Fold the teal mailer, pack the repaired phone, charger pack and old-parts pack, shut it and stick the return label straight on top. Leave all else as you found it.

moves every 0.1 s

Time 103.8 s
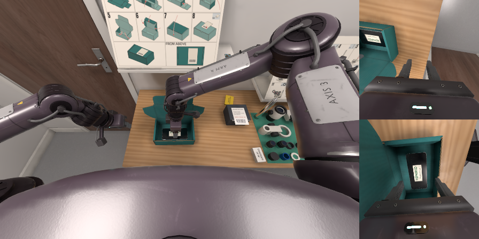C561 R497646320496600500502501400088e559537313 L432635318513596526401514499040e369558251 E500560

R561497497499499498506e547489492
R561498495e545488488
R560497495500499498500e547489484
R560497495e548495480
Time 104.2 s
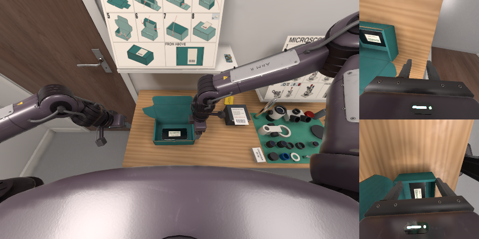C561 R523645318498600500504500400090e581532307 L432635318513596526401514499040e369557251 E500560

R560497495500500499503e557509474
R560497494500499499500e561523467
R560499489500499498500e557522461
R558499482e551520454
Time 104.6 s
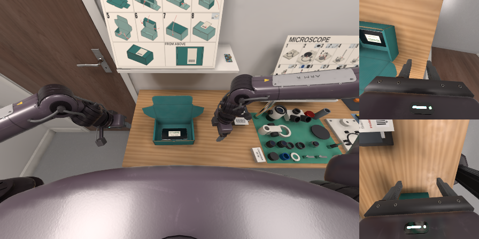C561 R546644316499600500505500400093e606538292 L432635318513596526401514499040e368557250 E500560

R556499477500499499500
R555500475
R554500475
R554500474500499500500
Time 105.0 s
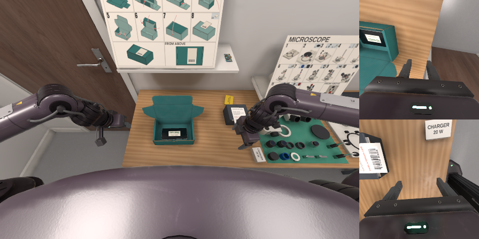C561 R573644304500600500506500400093e625545266 L432635318513596526401514499040e368557251 E500560

R555500474
R555501474
R552505476e502513441
R545515478500499499500e499502457
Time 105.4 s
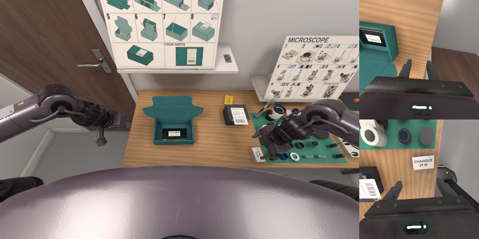C560 R596646294499600500507500400093e629555234 L432635318513596527401514499040e368558251 E500560

R535526483e497499478
R517532492
R504528499
R500515500
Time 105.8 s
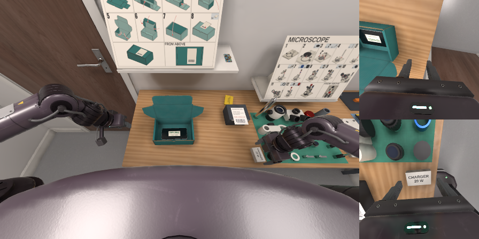C560 R603658290500600500508500400093e629553231 L432635318513596526401514499040e368558251 E500560

hold
hold
hold
hold
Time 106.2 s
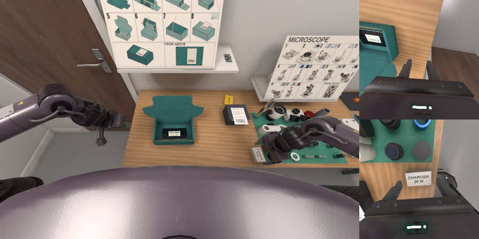C560 R603658290500600500508500400093e629553231 L432635318513596526401514499040e368558251 E500560

hold
R499499500
hold
R499499499
hold
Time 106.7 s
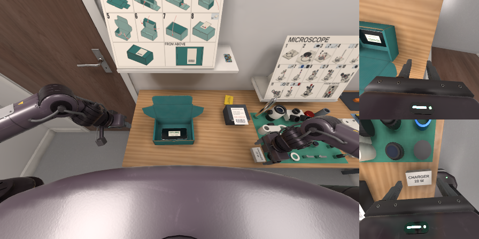C560 R603658291500600500508500400093e629553231 L432635318513596526401514499040e368558251 E500560

hold
R501509499
R501518499500499500500
R500519500
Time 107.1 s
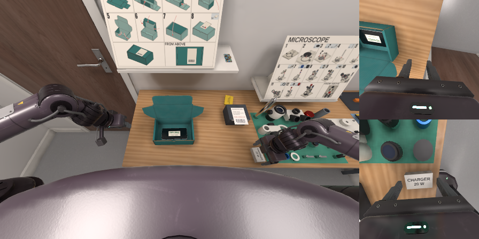C560 R603664291500600500509500400093e629553234 L432635318513596526401514499040e368558251 E500560

R500516499
R500510499
R500505499
hold
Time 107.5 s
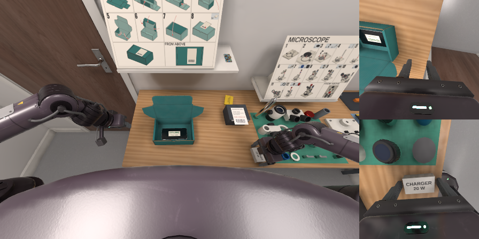C560 R603668291500600500509500400093e630553237 L432635318513596526401514499040e368558251 E500560

hold
R500499499500500500480
hold
hold
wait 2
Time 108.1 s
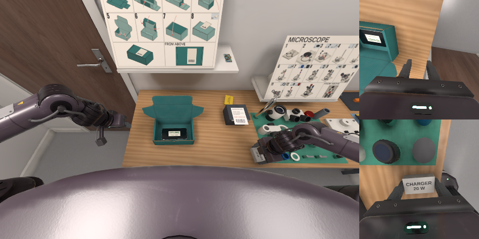C560 R603668291500600500509500400076e630553237 L432635318513596526401514499040e368558251 E500560

hold
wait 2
R499486499
R499471499e500496485
R499458499e500495482
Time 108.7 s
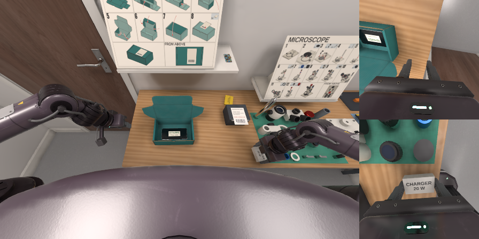C561 R603662290500600500509500400074e629553233 L432635318513596526401514499040e368558251 E500560

R495452501e499497485
R481460507500501500500
R465473516
R455487520
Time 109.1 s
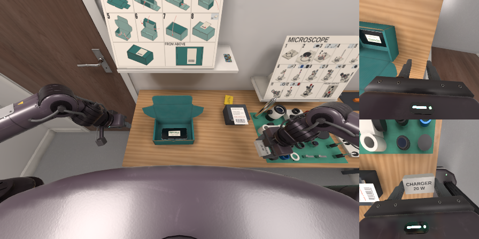C560 R595645295500600500508500400074e629552235 L432635319513596527401514499040e368558252 E500560

R452496522500501500500
R451499521
R451499520
R451499520500501500500e482498562
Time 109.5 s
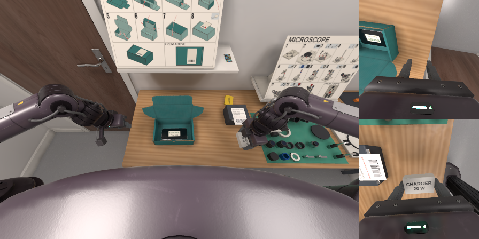C561 R574644304500600500507500400074e627552259 L432635318513596526401514499040e368558251 E500560

R451499521e476497561
R451499522500501501500e471498556
R452499520500501501500e468496551
R460499517e469494542
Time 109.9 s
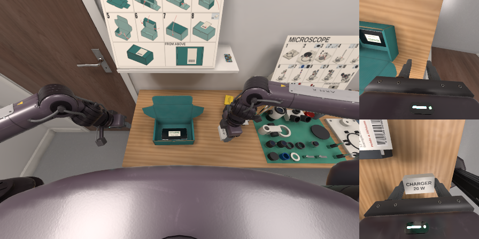C561 R552644314500600500505500400074e615551284 L432635318513596526401514499040e368558251 E500560

R471499512e475496528
R484499506e486498515
hold
hold
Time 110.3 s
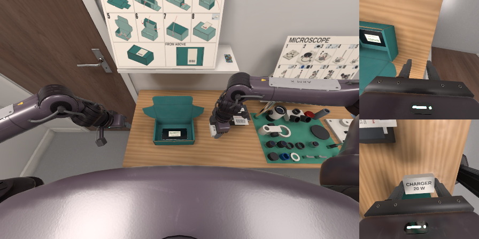C561 R544644317500600500505500400074e608549292 L432635318513596526401514499040e369558250 E500560

hold
hold
hold
hold
R502500499
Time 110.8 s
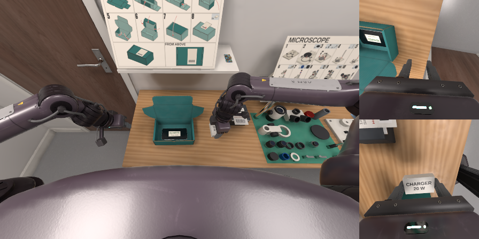C561 R544644317500600500505500400074e608550292 L432635318513596526401514499040e369558251 E500560

hold
hold
R500499499
hold
R492499499
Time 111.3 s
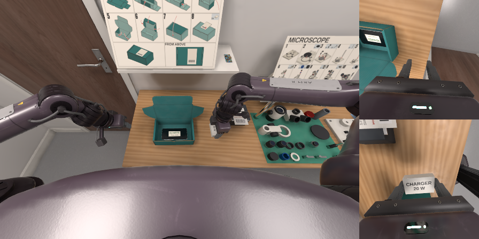C561 R544644317500600500505500400074e608550291 L432635318513596526401514499040e369558251 E500560

R479500500500501500500
R464501501e467493527
R452501503e457492532
R446500504500501500500e450499531
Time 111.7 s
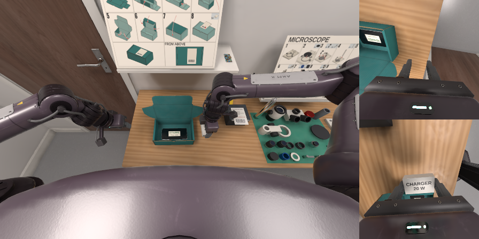C561 R530644318500600500504500400074e595547302 L432635318513596526401514499040e368558251 E500560

R444500503
R445501502501501500500e446498522
R445502502e444495518
R445500503500501500500e444500512
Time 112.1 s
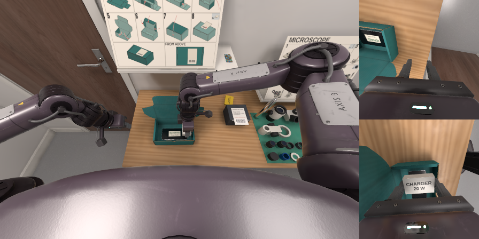C561 R508645320500600500503500400074e572547312 L432635318513596526401514499040e369557250 E500560

R446501502
R451510502
R460523502501501501500
R474533501
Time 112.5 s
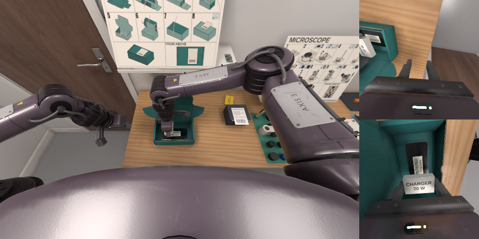C561 R483651321501600500501500400074e550553314 L432635318513596526401514499040e369558251 E500560

R490535500
R500529499
R503520499
R502511499
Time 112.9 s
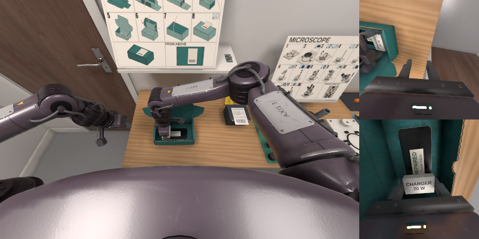C561 R480663321500600500501500400074e545561312 L432635318513596526401514499040e369558251 E500560

R501504500
hold
hold
hold
R502500499500500500506
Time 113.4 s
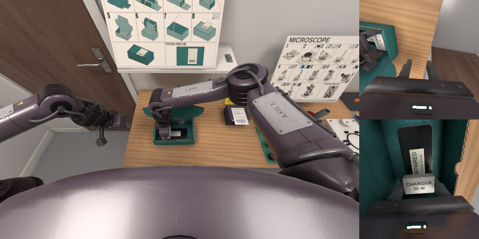C561 R480665322500600500501500400074e545561312 L432635318513596526401514499040e369558251 E500560

hold
hold
hold
R501490499
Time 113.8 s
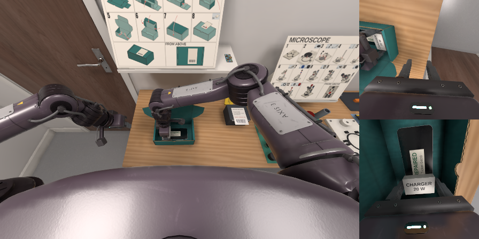C561 R480664322500600500501500400080e545561312 L432635318513596526401514499040e369558251 E500560

R500474499
R507462499501502501500
R520457497501506502500
R536464496501511504500
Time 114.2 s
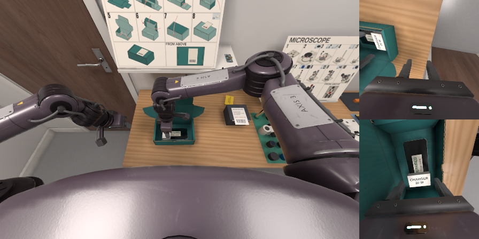C561 R486648321498600501494501400080e554554314 L432635318513596526401514499040e370558251 E500560

R552481496502516506500
R562494496502519507500e575499486
R564498495502520507500e575499477
R563498494502520507497e574500467
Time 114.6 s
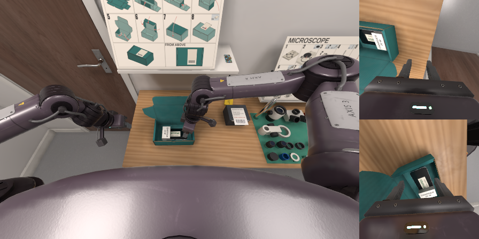C561 R512645319488599507466502406080e585552307 L432635318513596526401514499040e369557251 E500560

R562497494502519507500e571501457
R563496495503519507500e566500446
R564497495503520507500e560501436
R564497500502524506500e548499435
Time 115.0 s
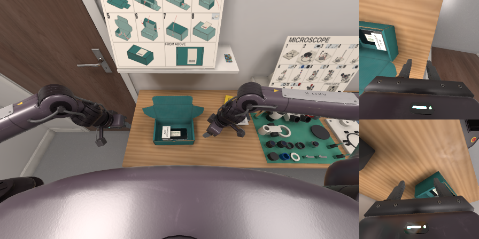C561 R540643318481597516438501421077e615552284 L432635318513596526401514499040e368557251 E500560

R563497510502531504500
R561497519501537502500
R558497524500542500500
R557497527500544499500
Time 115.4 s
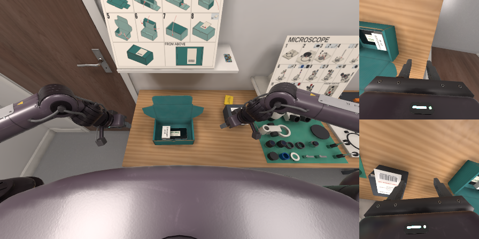C560 R563642325489596525408499461077e625552264 L432635318513596526401514499040e368558251 E500560

R556497528500544499500
R552497532500541500500e497495509
R543498539500534500500e492497521
R530498549501522499500e487498533
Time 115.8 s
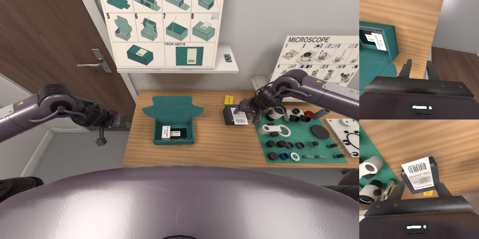C560 R587642343506596526403499525077e625551266 L432635318513596526401514499040e368558251 E500560

R514500557500509499500
R504500563
R501501563
R500500557
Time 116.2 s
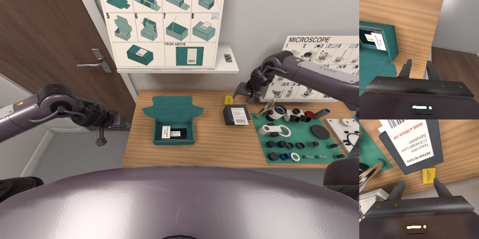C561 R590642367508596526404500530077e614552285 L432635318513596526401514499040e368558250 E500560

R500500546501500500500e467503536
R500499529e475499525
R500498512e488499510
Re496501503
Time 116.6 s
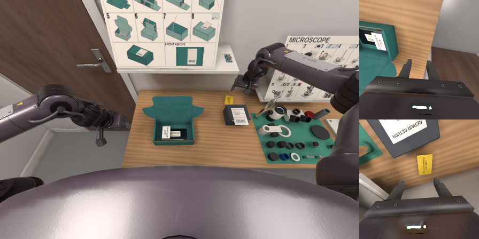C561 R591642381508596526405500530077e604552295 L432635318513596526401514499040e369557250 E500560

hold
hold
R499500499
hold
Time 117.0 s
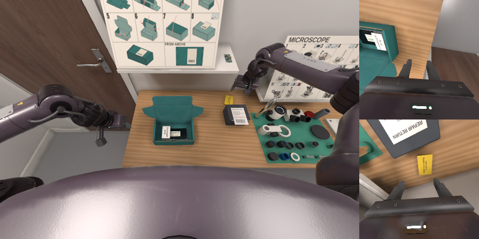C561 R591642382508596526405500530077e604552295 L432635318513596526401514499040e368557250 E500560

R499500499
hold
hold
hold
R497513502
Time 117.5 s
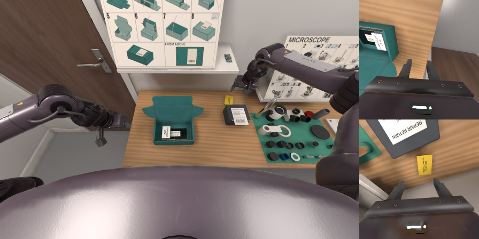C561 R590642382508596526405500530077e604552295 L432635318513596526401514499040e368557250 E500560

R494528506
R491536505
R490536503
R492530500
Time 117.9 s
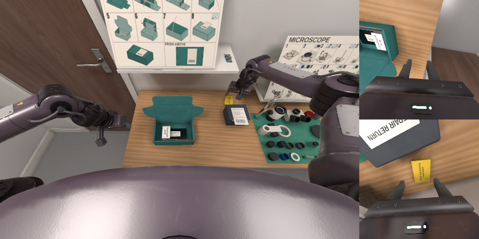C561 R587657384508596526405500530077e598560299 L432635318513596526401514499040e368557250 E500560

R494523499
R496518498
R498514499
R499509499
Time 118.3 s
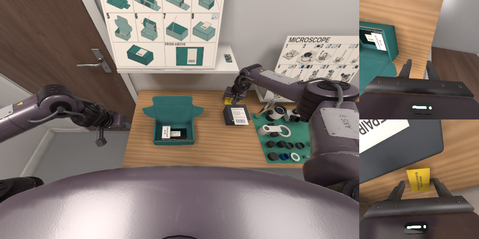C561 R585665384508596526405500530077e594565301 L432635318513596526401514499040e368557250 E500560

R499504499
hold
R501499498
R501499498500500500476
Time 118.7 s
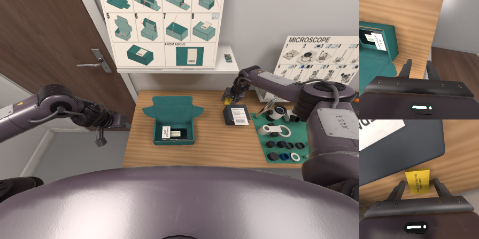C561 R585667384508596526404500530077e594566301 L432635318513596526401514499040e368557250 E500560

hold
hold
hold
hold
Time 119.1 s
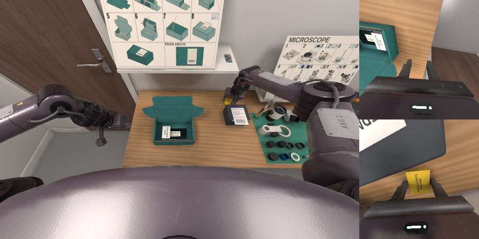C561 R585667384508596526404500530063e594566301 L432635318513596526401514499040e368557250 E500560

hold
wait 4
R501498498
hold
R501498499
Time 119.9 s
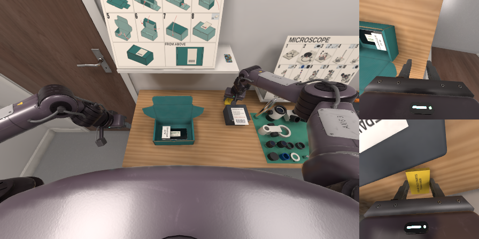C561 R585667384508596526404500530054e594566301 L432635318513596526401514499040e368557250 E500560

hold
hold
R502485498
R506468497e510482498
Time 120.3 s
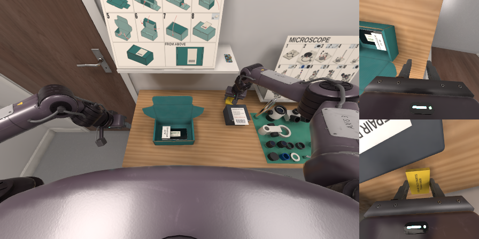C561 R586663384508596526404500530054e595564300 L432635318513596526401514499040e368557250 E500560

R510455495e515475495
R511450489e520476489
R509458474e529479477
R506471457e533484470
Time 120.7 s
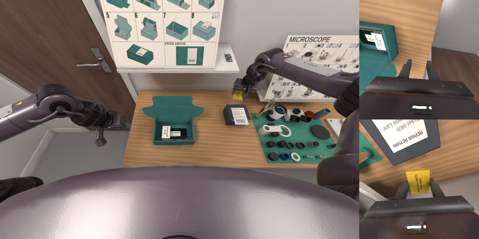C561 R590643376508596527404500530054e607553293 L432635318513596526401514499040e368557250 E500560

R502485447
R499494443
R497499442
R494500443500498500500
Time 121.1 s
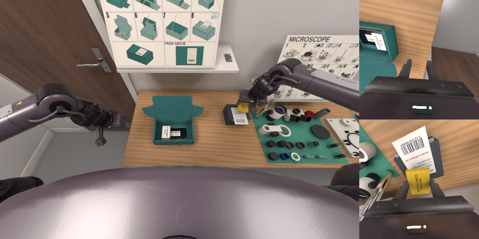C561 R589641351508596527404500529054e620551275 L432634318513596526401514499040e368557251 E500560

R485500446500490500500
R474500451499481500500e511498474
R465501462499473500500
R459502472500468500500
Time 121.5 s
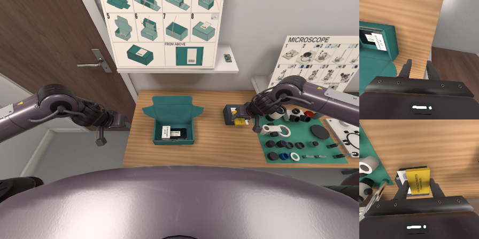C560 R579641334501596528400500503054e626551263 L432635318513596526401514499040e368558251 E500560

R456502476499466500500
R456502477499466500500
R457502477500466501500
R459501477500467501500
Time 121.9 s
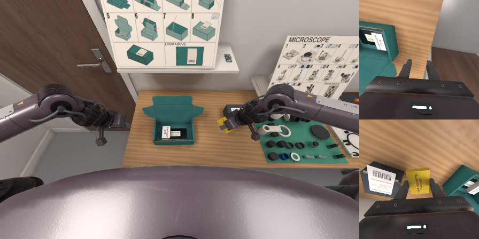C561 R557643322486596523415500447054e625552265 L432635318513596526401514499040e368558251 E500560

R465501480500472500500e494498517
R473501485500479500500
R485500491500488500500
hold
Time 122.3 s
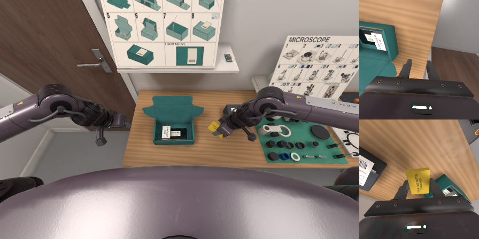C561 R547643317480596519433500426054e623552270 L432635318513596526401514499040e369558251 E500560

hold
hold
hold
hold
R500500500
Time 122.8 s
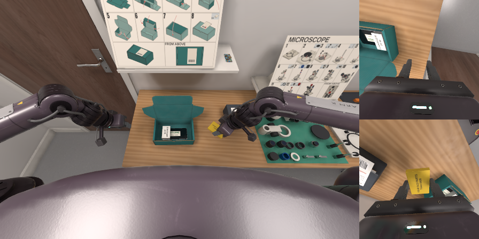C561 R548643317480596519432500426054e623552270 L432635318513596526401514499040e368558251 E500560

hold
hold
hold
R487500501500494500500
R473500502500487500500
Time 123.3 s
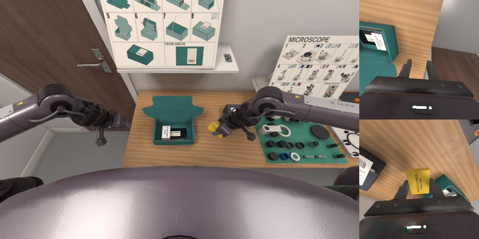C560 R545643318479596518435500424054e622552273 L432635318513596526401514499040e368558251 E500560

R460501503500481500500
R452501504500478500500
R450501503500477500500e465501543
R450502502500476501500e460499540
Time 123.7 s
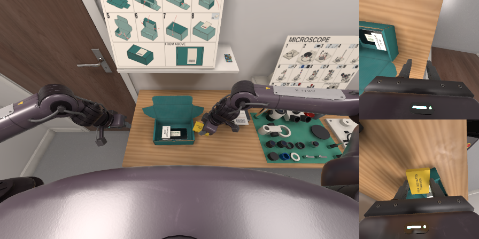C561 R526644319475596510462500407054e610553290 L432635318513596526401514499040e369558251 E500560

R451503503500476501500
R453506503500477500500
R462519502501482500500
R473531501501488501500
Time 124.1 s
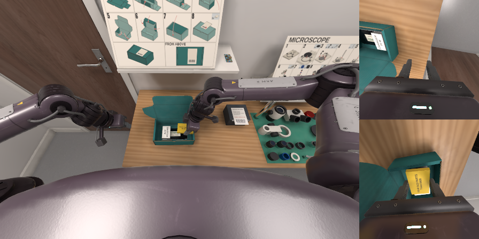C561 R505649321473596501495500400054e592556304 L432635318513596526401514499040e369558251 E500560

R488534500500494501500
R498530500e490514503
R502522499
R502515499501500500500
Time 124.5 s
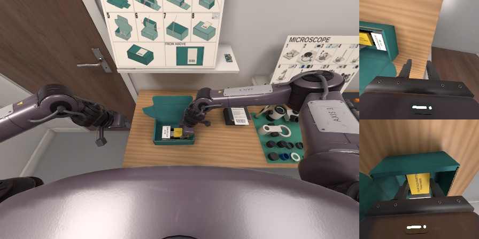C561 R502662321472596499501500400054e586562306 L432635318513596526401514499040e369558250 E500560

R501507499
hold
hold
R502499499
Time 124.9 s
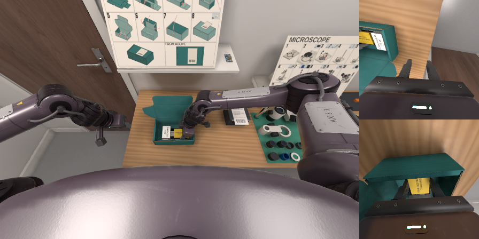C561 R502664321473596500501500400054e586563306 L432635318513596526401514499040e369557251 E500560

R502499499500500500512
hold
hold
hold
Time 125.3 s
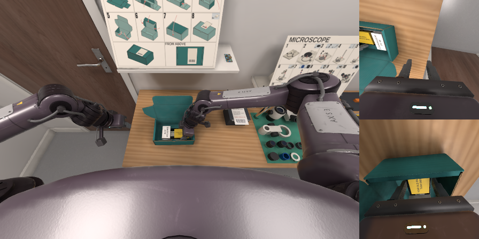C561 R502664321473596500501500400066e586563306 L432635318513596526401514499040e369557251 E500560

hold
hold
R501498499 L501497499
R501492499e499492500 L501491499e501493502
R501483499e498483501 L501483499e501484502
